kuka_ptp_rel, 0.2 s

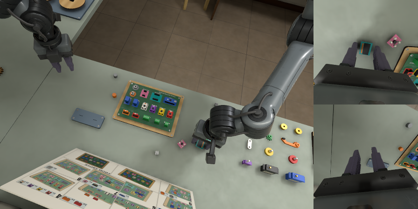R joints 6 59 -39 115 -73 -41 91, 274 -320 132, 0 0 -100, -50 86 0, 31. L joints 2 23 -24 85 -59 -65 -104, 345 210 21, 0 0 -100, -12 -99 0, 42. Torso joints 625. Base. Camera 595 62 703, -45 -6 -89, -29 95 8

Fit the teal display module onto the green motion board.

L: PTP_REL {A1 0.02, A2 0.02, A3 -0.13, A4 -0.17, A5 0.18, A6 0.05, A7 -0.05}
L: GRIP(2.0)
